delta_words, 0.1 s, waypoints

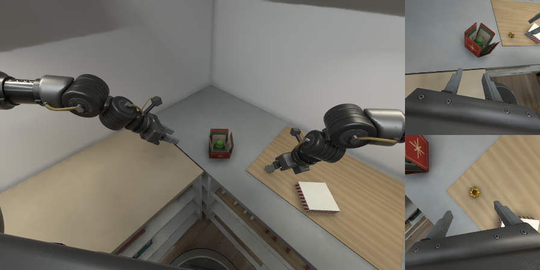R 304 518 320, -8 95 29, 97 0 26, 95. L -113 426 396, 57 77 31, 47 0 -88, 45. Base. Camera 1425, 0 73 69, 100 0 0

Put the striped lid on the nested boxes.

R right 78 down 15 near 54 tipaway 1 cw 10 open 10 L right 0 B500500500
